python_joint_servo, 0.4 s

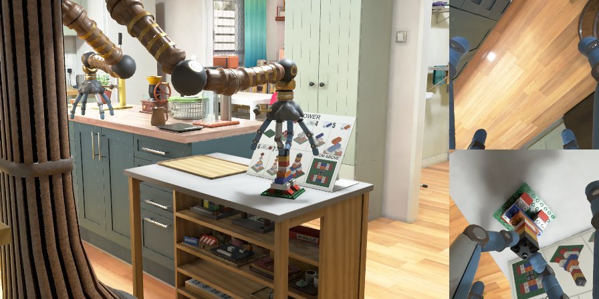R joints 79 46 -81 89 45 -96 -21, 601 -558 164, 0 0 -100, 91 42 0, 29, tips 0 -24 178, 119 0 176, 0 25 178, -116 0 177. L joints -3 48 86 97 -48 -98 1, 455 674 188, 0 0 -100, 0 -100 0, 195, tips 0 110 179, 110 0 179, 0 -110 179, -110 0 179. Torso joints 566. Base. Camera -771 -1884 529, 62 76 -19, 77 -64 0
right.servo_j([1.381, 0.802, -1.411, 1.550, 0.792, -1.667, -0.370])
right.gripper.move(0.029)
right.move_thumb(0.000, -0.024, 0.178)
right.move_index(0.119, 0.000, 0.176)
right.move_middle(0.000, 0.025, 0.178)
right.move_ring(-0.116, 0.000, 0.177)
left.servo_j([-0.060, 0.830, 1.503, 1.695, -0.836, -1.706, 0.014])
left.gripper.move(0.195)
left.move_thumb(0.000, 0.110, 0.179)
left.move_index(0.110, 0.000, 0.179)
left.move_middle(0.000, -0.110, 0.179)
left.move_ring(-0.110, 0.000, 0.179)
torso.move(0.566)
base.move(0.000, 0.000, 0.000)

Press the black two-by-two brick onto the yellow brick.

right.servo_j([1.381, 0.804, -1.408, 1.557, 0.795, -1.674, -0.368])
right.gripper.move(0.055)
right.move_thumb(0.000, -0.039, 0.178)
right.move_index(0.135, 0.000, 0.166)
right.move_middle(0.000, 0.040, 0.178)
right.move_ring(-0.135, 0.000, 0.166)
